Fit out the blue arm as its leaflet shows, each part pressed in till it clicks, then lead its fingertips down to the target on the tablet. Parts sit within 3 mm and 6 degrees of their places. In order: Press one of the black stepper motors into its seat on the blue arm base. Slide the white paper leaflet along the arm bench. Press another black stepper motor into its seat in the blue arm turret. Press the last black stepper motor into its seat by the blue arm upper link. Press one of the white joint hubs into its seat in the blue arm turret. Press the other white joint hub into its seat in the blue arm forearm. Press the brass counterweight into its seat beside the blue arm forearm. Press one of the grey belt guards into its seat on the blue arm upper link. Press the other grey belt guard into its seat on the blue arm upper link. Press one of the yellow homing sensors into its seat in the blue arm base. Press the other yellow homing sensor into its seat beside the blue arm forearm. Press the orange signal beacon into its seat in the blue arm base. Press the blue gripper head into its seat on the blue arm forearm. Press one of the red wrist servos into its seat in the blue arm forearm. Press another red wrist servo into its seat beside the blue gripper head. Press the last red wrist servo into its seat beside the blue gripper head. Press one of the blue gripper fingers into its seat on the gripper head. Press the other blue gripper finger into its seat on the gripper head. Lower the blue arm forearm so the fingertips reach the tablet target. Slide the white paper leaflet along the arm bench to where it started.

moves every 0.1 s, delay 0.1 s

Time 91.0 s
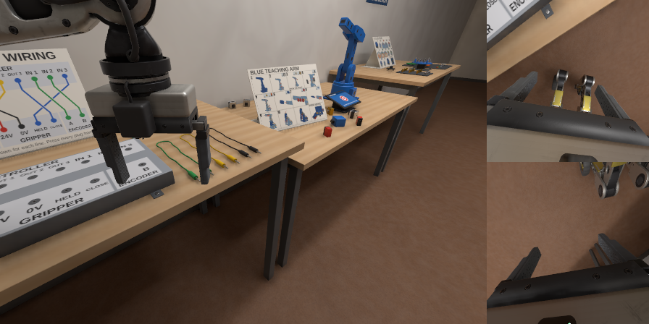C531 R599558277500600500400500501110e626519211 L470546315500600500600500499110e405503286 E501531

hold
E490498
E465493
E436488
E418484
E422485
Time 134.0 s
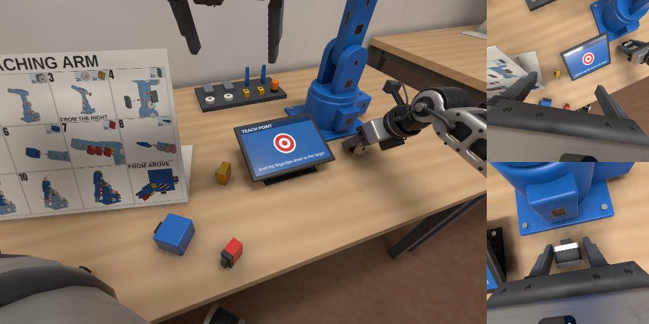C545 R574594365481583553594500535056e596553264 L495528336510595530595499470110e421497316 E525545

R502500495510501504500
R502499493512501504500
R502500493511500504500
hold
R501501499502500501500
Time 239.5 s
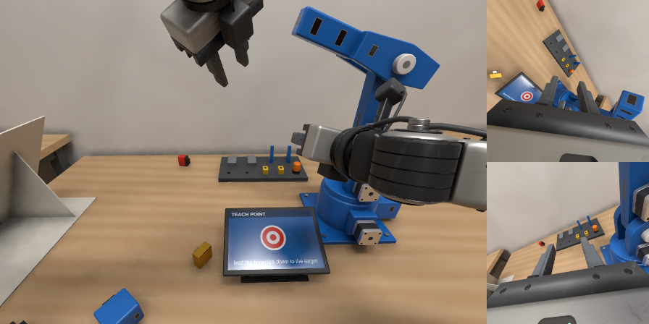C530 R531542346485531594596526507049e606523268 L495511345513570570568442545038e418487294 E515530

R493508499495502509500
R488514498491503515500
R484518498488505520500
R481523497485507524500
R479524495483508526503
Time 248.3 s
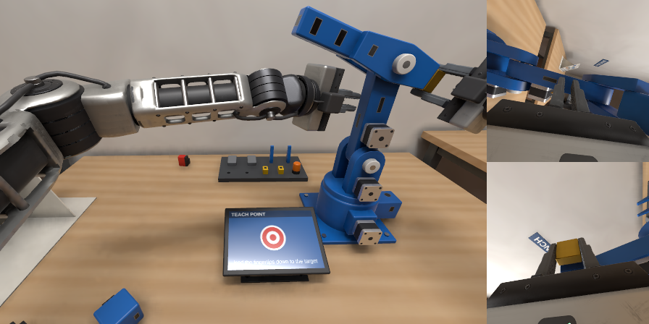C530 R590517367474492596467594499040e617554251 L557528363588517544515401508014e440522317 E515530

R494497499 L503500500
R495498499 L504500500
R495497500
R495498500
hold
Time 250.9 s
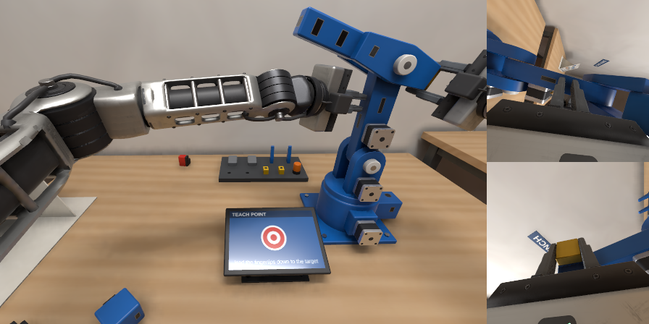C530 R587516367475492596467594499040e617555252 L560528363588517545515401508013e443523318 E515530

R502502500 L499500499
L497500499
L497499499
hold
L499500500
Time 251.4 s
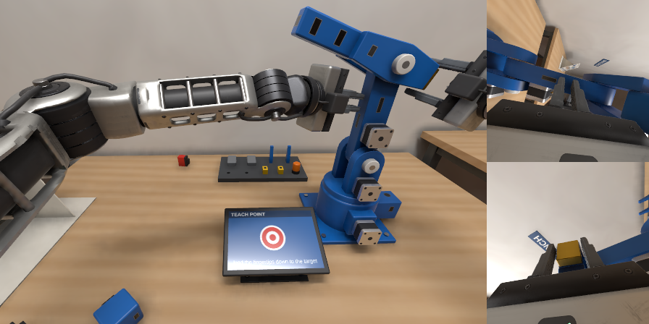C530 R587516366475492596467595500048e617555252 L558528363588517544515401508014e441523318 E515530

hold
hold
hold
R506502496 L492499498
R512504493 L483500497498499501500e483495497
R516506490 L474507497491495501500e477495496
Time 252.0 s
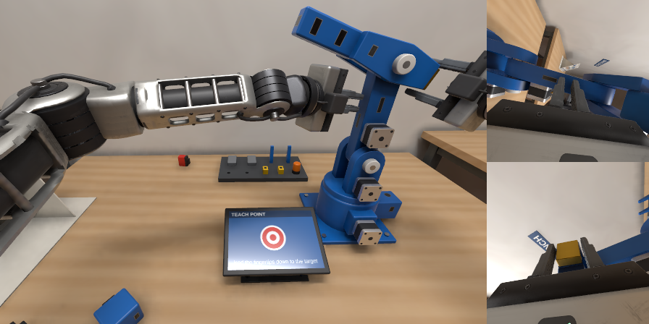C530 R588517366475492596467595500048e617555251 L557528363588517544515402508014e440523318 E515530

R518509489498500501500 L470515498483491502500e478497496
R519517488493499501500 L465521500477487502500e476499495
R517526489487499500500 L462523501474484502500
R512529492482501501500 L460524501473482502500
R506527496481503502500 L459523500472481501500
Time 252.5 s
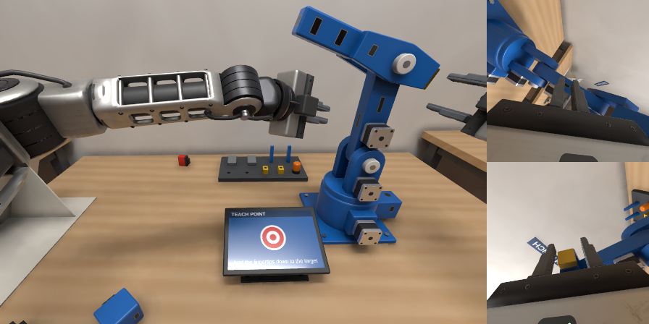C530 R597524360474501597467594490048e622553242 L540536362578535552513410541014e427521315 E515530

R502518500485504503500 L458521498473480500500
R500509503490504502500 L457520496474479500500
R499503502495502501500 L456518493474478500500e480496491
L456517490475478499500e478495489
L456515487476477498500
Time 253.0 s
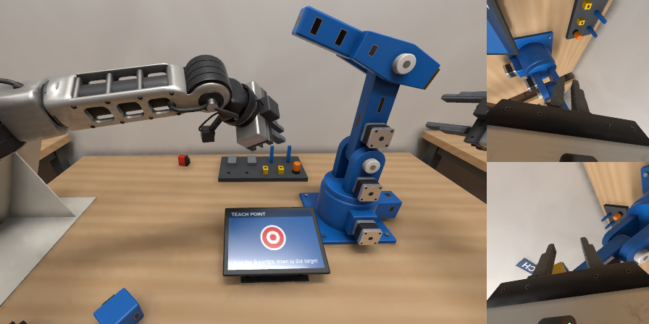C530 R598532360479522595463588471048e622550243 L520546361560559554493437577014e416521311 E515530

L456514485476477498500
L460510483477479498500
L466507483480481498500
L475505486485485498500
L483503490490490498500
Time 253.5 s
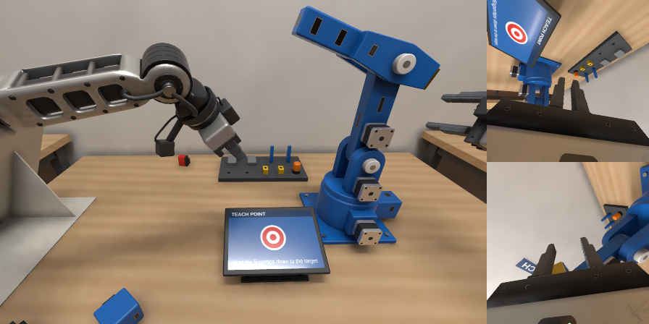C530 R598532360479522595463588471048e622550243 L496553352542580543453478586014e405521305 E515530

L491501495495495499500
hold
hold
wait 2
B500500497
B500500489
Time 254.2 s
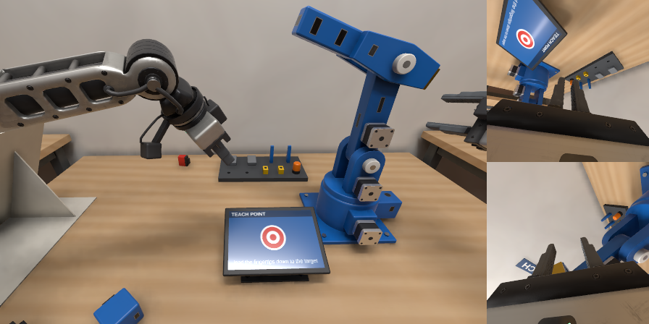C530 R598532360479522595463588471048e622550243 L491554349539583540445487583014e403521303 E515530

B500500478
R501500500 L501500500 B500500466
B500500455
R502500499 L501500500 B500500445
L501500500 B500500437
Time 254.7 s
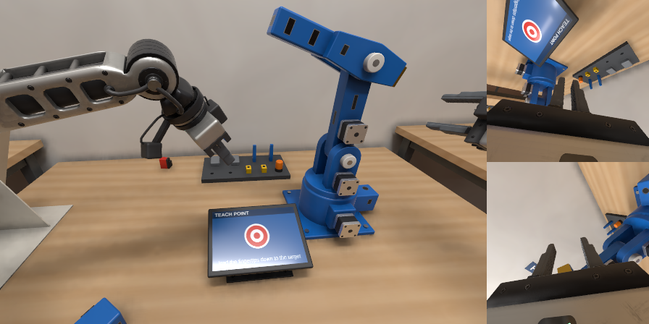C530 R599532360479522595463588471048e622550243 L491554349539583540445487583014e403521303 E515530

B500500430
L501500500 B500500425
R500500500500501500500 B500500422
L500500499500501500500 B500500421
B500500422
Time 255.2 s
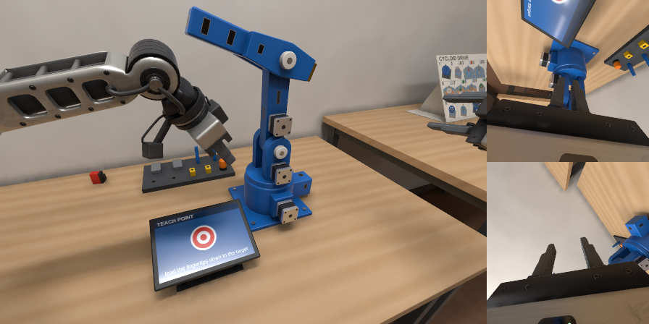C530 R599532359479522595462588471048e622550243 L492554349539583540445487583014e403521303 E515530

L500500500500500500500 B500500424
B500500428
B500500434
B500500442
L499500500 B500500450
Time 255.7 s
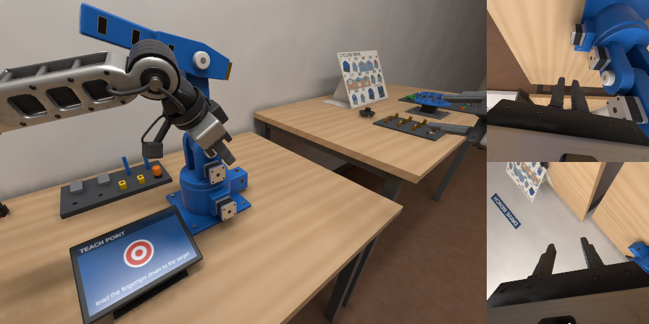C530 R599532359479522595462588471048e622550243 L492554349539583539446487583014e403521303 E515530

B500500460
R499500501 B500500472
L499500500 B500500484
R498500501500499500500 L498500500
hold
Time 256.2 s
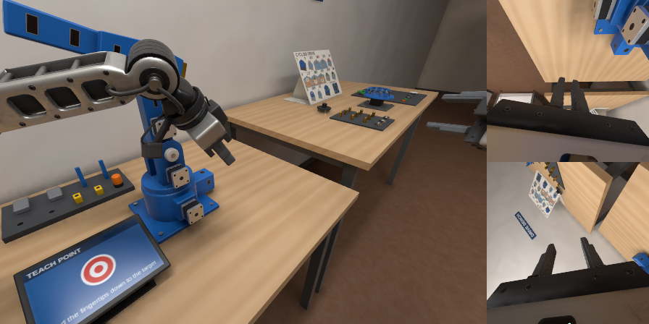C530 R599532360479522595462588471048e622550243 L491554349539583539446486583014e403521303 E515530

hold
hold
hold
L491502499500498499500
L480504498501494498500
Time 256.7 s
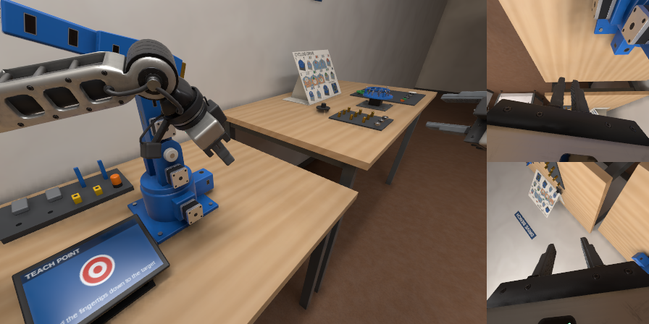C530 R598532360479522595463588471048e622550243 L491554349540583539446487583014e402521303 E515530

L466508498500487498500
L455511499499480497507
L445514500497474496500
L439515501496471496505
L437516503496470496500
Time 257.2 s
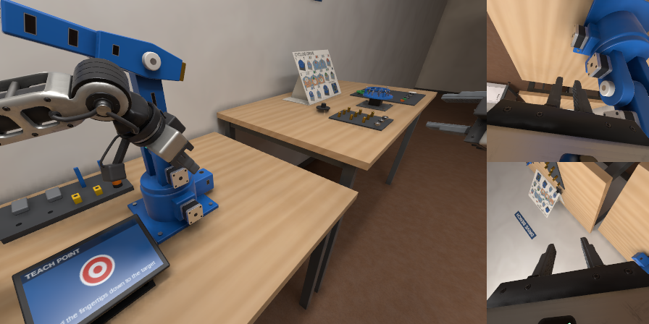C530 R598532360478522595463588471048e622550243 L468560348529582549421492560025e390527292 E515530

L437517505496471496505
L437517506496471496500
L437516508496471497504
L438516510497472498500
L438517511497474498505
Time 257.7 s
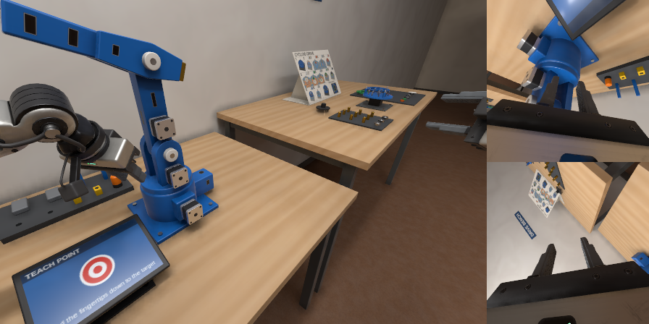C530 R598532360478522595463588471048e622550243 L438568351510584554401501516034e379533275 E515530

L438517512498475498500
L439517514499475499505
L440516516499476500500
L440516517500477500505
L440517518501478501500
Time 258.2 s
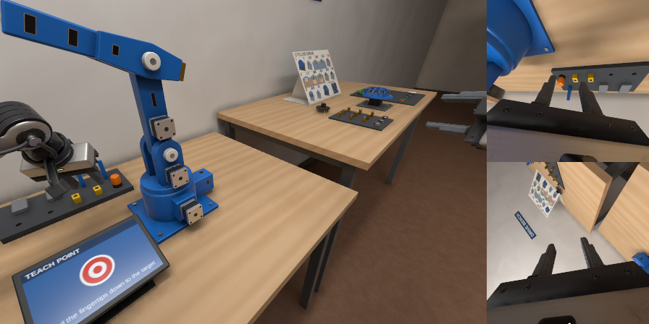C530 R598532360479522595462588471048e622550243 L402577359486586549406504466049e376535268 E515530

L441517520501479502503
L443516522502481503500
Re501500500 L445516523502484503500e508498519
L449516523502487504500
L456513523502490504500
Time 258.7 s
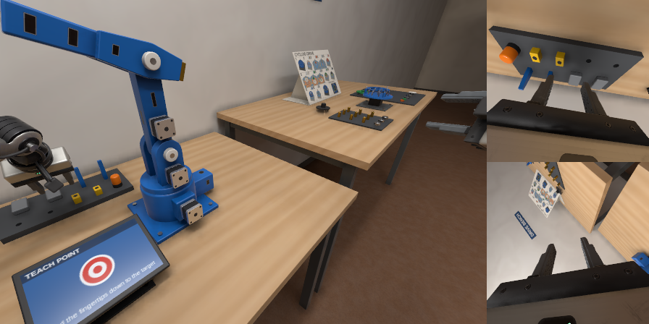C530 R598532360479522595463588471048e622550243 L373586368468584543422502437052e378535274 E515530

L469514518501494503500
L481510513501498502500
L492505507
hold
L501500501500500501500
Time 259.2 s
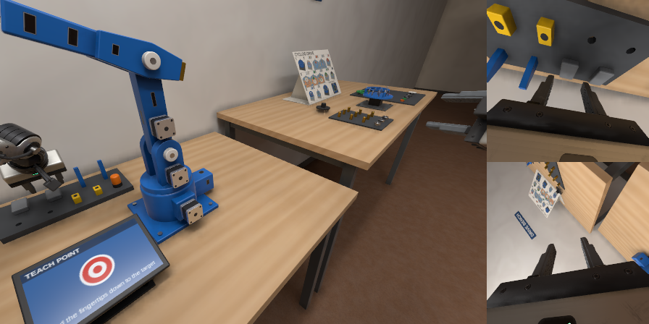C530 R598532360479522595463588471048e622550243 L358592376460582541429500430052e382535282 E515530

hold
hold
L499505502
L497510504
L495516506
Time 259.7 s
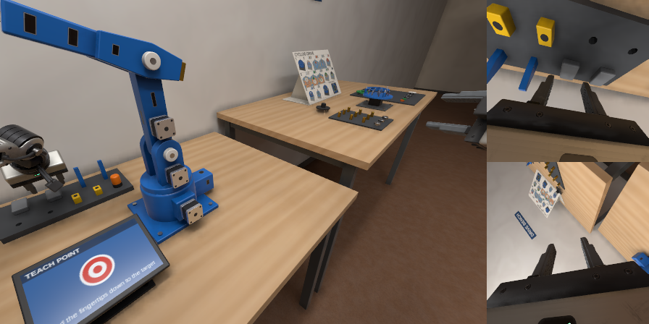C530 R598532360479522595462588471048e622550243 L358593377459582541429500429052e383536283 E515530

L494519507
L495517506
L497513504
L498507502
hold
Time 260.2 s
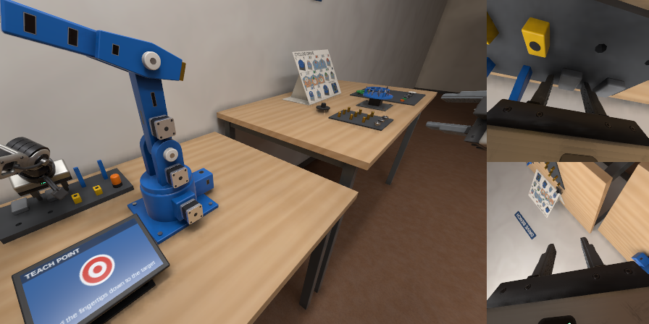C530 R598532360479522595463588471048e622550243 L356601379460582541429500430052e386538288 E515530

hold
L501499500500501500470
hold
L500500500
hold
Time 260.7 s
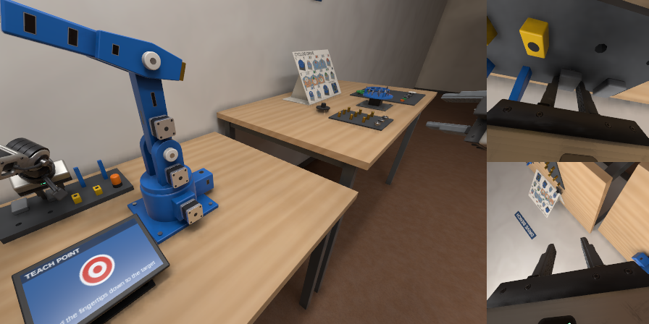C530 R598532360479522595463588471048e622550243 L356601380460582541428500430033e386538288 E515530

hold
L500498500
L500496500
L500494500
L500493500
L500492500
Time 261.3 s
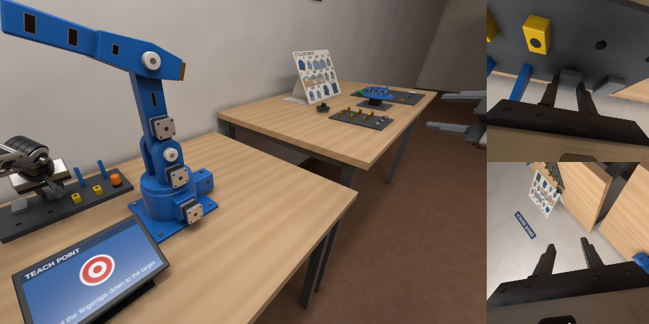C530 R598532360479522595463588471048e622550243 L356600379460582541428500430033e386538287 E515530

L500492500
L500495500
L500498500
hold
hold
L502495498501500500500
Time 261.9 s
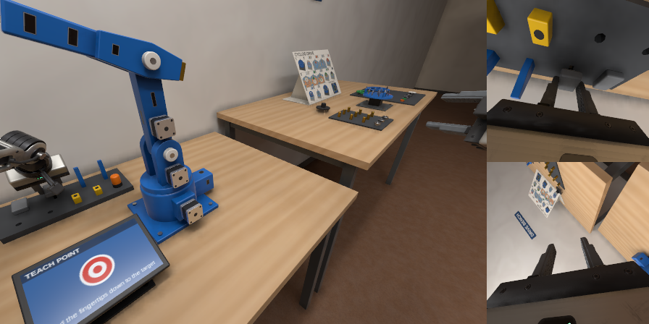C530 R598532360479522595463588471048e622550243 L355597379460582541428500430033e385537287 E515530

L505489494502500501500
L511484488502501503500
L517482483502503506500
L526476476500509510500
L535471470497516513500
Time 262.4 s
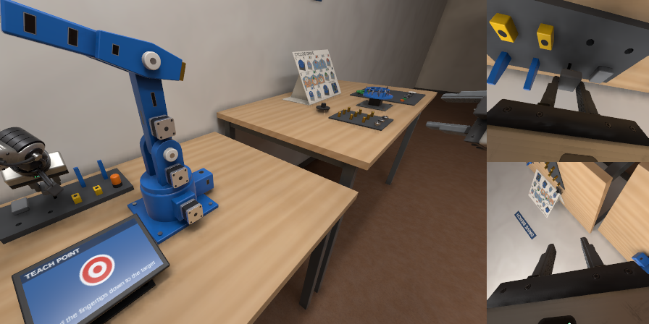C530 R598532360479522595463588471048e622550243 L361590374456578545426497433033e381536279 E515530

L542468467493521516500
L544468468490524519500
L544470470488526520500
L543472473486526520500
L543474475485525521500
